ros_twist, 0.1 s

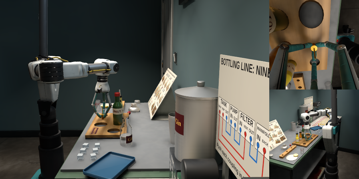R 402 -222 54, -4 2 -100, -84 54 5, 11, tips 0 -13 198, 10 5 198, -10 6 198. Base. Camera 616 -1605 481, -2 98 -19, 100 2 -2

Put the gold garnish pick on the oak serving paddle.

twist: {linear: {x: 0.000, y: 0.000, z: 0.000}, angular: {x: 0.00, y: 0.00, z: 0.00}}
gripper: {position: 0.017}
thumb: {thumb_x: 0.000, thumb_y: -0.026, thumb_z: 0.000}
index: {index_x: 0.029, index_y: 0.013, index_z: 0.001}
middle: {middle_x: -0.025, middle_y: 0.013, middle_z: 0.001}
cmd_vel: {linear: {x: 0.000, y: 0.000}, angular: {z: 0.00}}
